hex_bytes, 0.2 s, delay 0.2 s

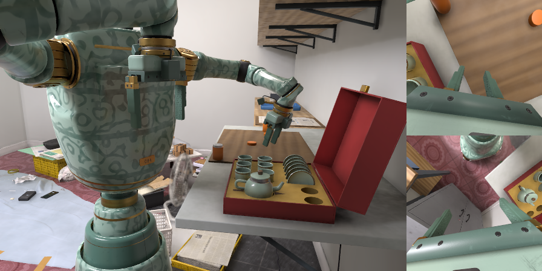R -88 102 591, 0 100 0, 63 0 78, 110. L 254 276 1080, -22 95 22, 71 0 71, 44. Base. Camera 362, 0 23 97, 100 -1 0

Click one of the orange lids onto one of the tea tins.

8008008008008008000009C0A0D8BA710830A0583B800800800
